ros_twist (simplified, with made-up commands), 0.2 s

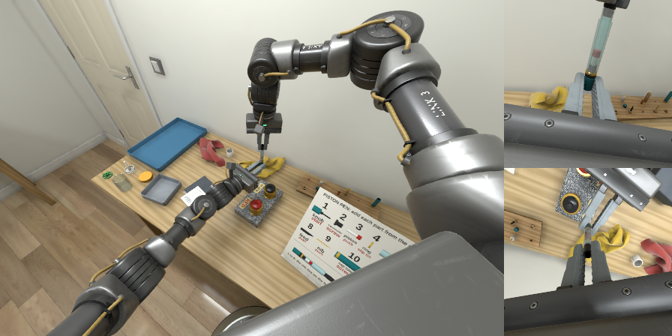R 598 -239 291, 1 -1 -100, 33 95 0, 10. L 598 -237 194, 43 -90 0, -90 -43 -1, 12. Base. Head -20 48. Camera 125 -27 749, 63 -23 -74, -34 -94 0

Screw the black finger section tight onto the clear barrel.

right_twist: {linear: {x: 0.004, y: 0.001, z: 0.000}, angular: {x: 0.00, y: 0.00, z: -0.03}}
right_gripper: {position: 0.000}
left_twist: {linear: {x: 0.000, y: 0.000, z: 0.000}, angular: {x: 0.00, y: 0.00, z: 0.00}}
left_gripper: {position: 0.000}
cmd_vel: {linear: {x: 0.000, y: 0.000}, angular: {z: 0.00}}
head: {pan: 0.00, tilt: 0.00}
